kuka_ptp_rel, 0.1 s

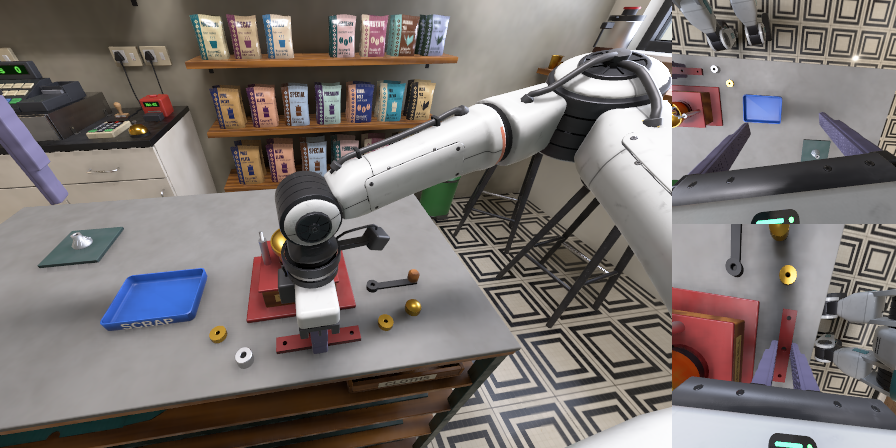R joints 108 27 -109 116 100 -74 6, 366 -80 21, 0 0 -100, -98 19 0, 24. L joints 130 32 -115 64 -60 103 -152, 530 270 265, 0 0 -100, 0 100 0, 128. Torso joints 314. Base. Camera 151 -30 434, 73 -27 -63, -35 -94 0

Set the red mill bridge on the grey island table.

R: PTP_REL {A1 -0.07, A2 0.05, A3 -0.05, A4 -0.01, A5 -0.09, A6 0.03, A7 -0.05}
R: GRIP(0.0)
